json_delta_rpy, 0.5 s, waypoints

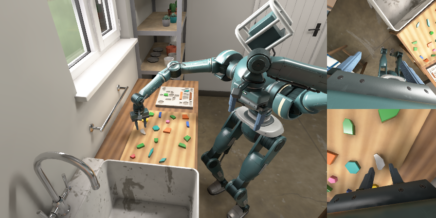R 588 -331 59, -1 0 -100, 100 -7 -1, 41. L 381 239 451, 0 0 -100, 0 -100 0, 110. Base. Camera 867 614 887, -35 -74 -58, -90 44 -3

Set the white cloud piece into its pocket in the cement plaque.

{"right": {"position": {"x": -1.6, "y": 3.5, "z": -18.1}, "rotation": {"roll": 0.0, "pitch": 0.0, "yaw": -0.5}, "grip": 0.35}}
